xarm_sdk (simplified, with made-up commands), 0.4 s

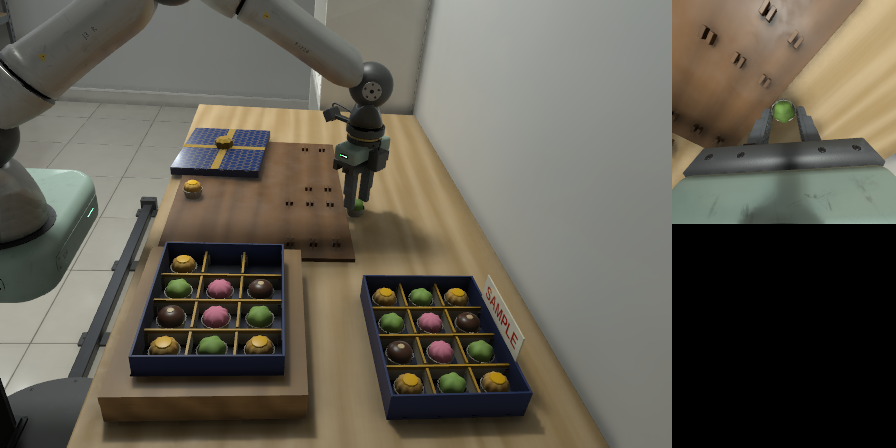R 649 94 34, 0 0 -100, 70 71 0, 36. Base. Camera 491 -796 528, 12 84 -52, 99 -8 8
arm.set_servo_cartesian([649.1, 93.6, 34.2, -179.9, -0.1, 135.4])
arm.set_gripper_position(276)
base.move(0.0, 0.0, 0.0)

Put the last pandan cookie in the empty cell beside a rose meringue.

arm.set_servo_cartesian([649.1, 93.6, 43.2, -179.9, -0.1, 135.4])
arm.set_gripper_position(236)
base.move(0.0, 0.1, 0.0)
